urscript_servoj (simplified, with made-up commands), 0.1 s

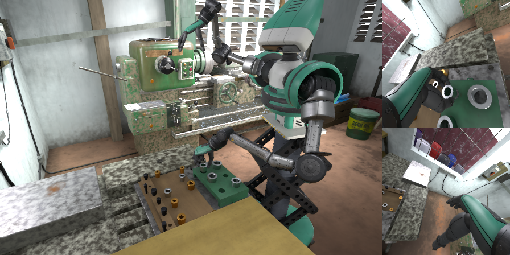R joints 109 47 -49 103 77 -115 47, 456 -202 586, 0 0 -100, 100 0 0, 96, tips 15 -12 123, 21 106 124, 4 106 125, -13 107 122, -28 104 102. L joints 19 37 -37 117 31 -64 12, 433 89 85, 0 0 -100, -82 58 0, 30, tips 15 -24 124, 24 -69 125, 6 -70 125, -10 -42 56, -22 -42 51. Torso joints 255. Base. Camera 581 959 683, -9 -90 -42, -99 10 -1
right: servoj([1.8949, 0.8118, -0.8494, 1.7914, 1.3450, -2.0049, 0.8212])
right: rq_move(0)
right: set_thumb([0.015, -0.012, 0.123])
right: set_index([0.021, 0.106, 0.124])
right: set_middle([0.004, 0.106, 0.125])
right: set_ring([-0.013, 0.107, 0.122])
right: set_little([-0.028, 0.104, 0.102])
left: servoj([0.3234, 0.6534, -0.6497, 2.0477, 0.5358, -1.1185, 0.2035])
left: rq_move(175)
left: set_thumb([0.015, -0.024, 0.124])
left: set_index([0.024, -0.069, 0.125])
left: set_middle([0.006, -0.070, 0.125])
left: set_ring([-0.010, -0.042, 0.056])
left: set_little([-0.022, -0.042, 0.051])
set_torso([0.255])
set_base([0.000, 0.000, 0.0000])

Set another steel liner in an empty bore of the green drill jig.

left: servoj([0.3187, 0.6555, -0.6497, 2.0467, 0.5343, -1.1130, 0.2028])
left: rq_move(213)
left: set_thumb([0.016, -0.041, 0.120])
left: set_index([0.023, -0.061, 0.123])
left: set_middle([0.006, -0.061, 0.122])
left: set_ring([-0.010, -0.041, 0.056])
set_base([0.000, 0.000, -0.0002])
